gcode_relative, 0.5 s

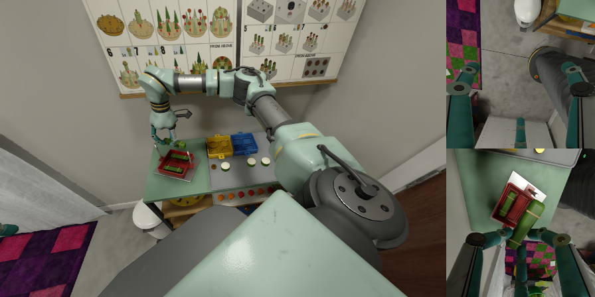R 563 -149 197, 1 10 -99, -62 78 7, 28, tips 0 -24 146, 18 12 145, -17 12 145. L 370 289 336, 0 0 -100, 19 -98 0, 142, tips 0 82 147, 71 -41 147, -71 -41 147. Base. Head -39 48. Camera 88 -49 634, 52 -42 -74, -63 -78 0

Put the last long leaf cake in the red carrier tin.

T1 G91 G1 X14.2 Y8.9 Z-83.7 A0.5 B0.2 C-1.2 S13.3
T2 G91 G1 X-0.2 Y0.0 Z0.1
